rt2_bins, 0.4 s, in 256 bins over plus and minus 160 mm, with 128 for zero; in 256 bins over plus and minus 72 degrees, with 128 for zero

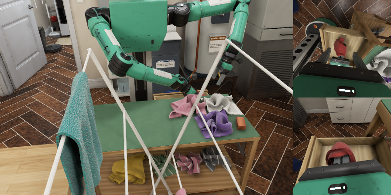R 313 349 757, -1 78 -63, 99 10 11, 3. L 307 431 875, 0 -35 -94, 100 -1 0, 74. Base. Camera 1498 -81 1531, -85 7 -53, 10 99 -4

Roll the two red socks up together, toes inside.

0 118 131 113 126 131 133 255 128 128 128 128 128 128 83 128 128 128
